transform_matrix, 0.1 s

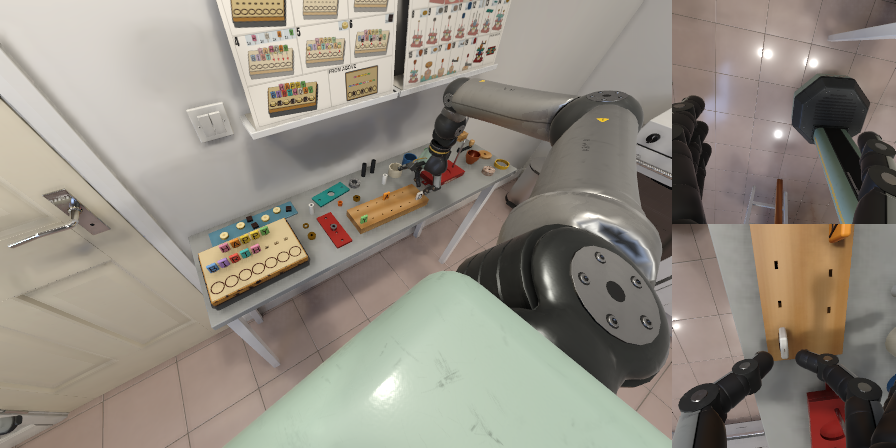R 436 -668 91, 6 -1 -100, 99 -16 6, 18, tips 0 -18 145, 23 102 129, 0 18 146, -23 100 131. L 368 363 261, 0 0 -100, 0 -100 0, 126, tips 0 76 145, 23 -74 147, 0 -74 147, -23 -74 147. Base. Head -37 51. Camera 114 -48 661, 50 -38 -77, -61 -80 0
right matrix: 0.160 0.986 0.055 0.436 0.987 -0.160 -0.010 -0.668 -0.001 0.056 -0.998 0.091; gripper: 0.018; thumb: 0.000 -0.018 0.145; index: 0.023 0.102 0.129; middle: 0.000 0.018 0.146; ring: -0.023 0.100 0.131
left matrix: 1.000 0.000 -0.001 0.368 0.000 -1.000 0.000 0.363 -0.001 0.000 -1.000 0.261; gripper: 0.126; thumb: 0.000 0.076 0.145; index: 0.023 -0.074 0.147; middle: 0.000 -0.074 0.147; ring: -0.023 -0.074 0.147
base: 0.000 0.000 0.000
head: -0.651 0.883

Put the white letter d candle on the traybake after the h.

right matrix: 0.161 0.985 0.056 0.435 0.987 -0.160 -0.016 -0.673 -0.007 0.058 -0.998 0.087; gripper: 0.019; thumb: 0.000 -0.019 0.144; ring: -0.023 0.103 0.129
left matrix: 1.000 0.000 -0.001 0.368 0.000 -1.000 -0.001 0.364 -0.001 0.001 -1.000 0.261
